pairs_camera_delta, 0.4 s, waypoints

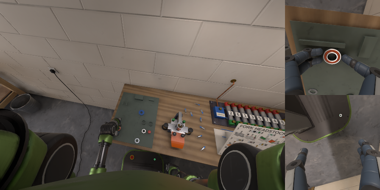R 206 710 957, 3 47 88, 37 -83 42, 126, tips 0 -75 146, 12 74 147, -12 74 147. L -196 275 885, 0 53 85, 20 -83 52, 43, tips 0 30 131, 12 -30 132, -12 -30 132. Base. Camera 1727, 0 -54 -84

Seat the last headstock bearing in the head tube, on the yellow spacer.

R: position x=+0 y=+0 z=+0 rotation rx=+0.0 ry=-0.1 rz=+0.1 thumb thumb_x=+0 thumb_y=+0 thumb_z=+0 | L: position x=+0 y=+3 z=+4 rotation rx=+0.1 ry=+0.0 rz=+0.0 grip=+6 thumb thumb_x=+0 thumb_y=+5 thumb_z=+0 index index_x=+0 index_y=-2 index_z=-1 middle middle_x=+0 middle_y=-1 middle_z=-1 | base forward=+0 left=+0 turn_left=+0.0
